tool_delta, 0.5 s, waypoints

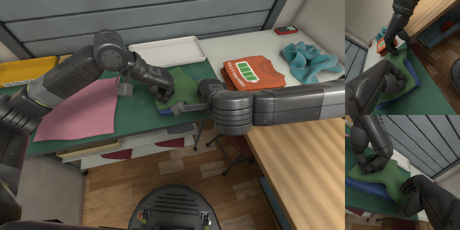R 94 407 297, 0 97 22, 0 -22 97, 42, tips 15 18 125, 21 75 126, 4 75 125, -12 76 121, -28 78 109. L -38 406 307, 0 100 0, -97 0 -23, 0, tips 14 -47 122, 22 -50 126, 7 -51 125, -12 -47 122, -28 -49 109. Base. Head 5 50. Camera 1258, -1 86 52, 100 1 0

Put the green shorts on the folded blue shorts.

R500499504500500500499t500500500i500500500m500500500r500500500l500500500 L501500501500500500500t507465477i497526486m498511494l500500500 B500500500 E500500
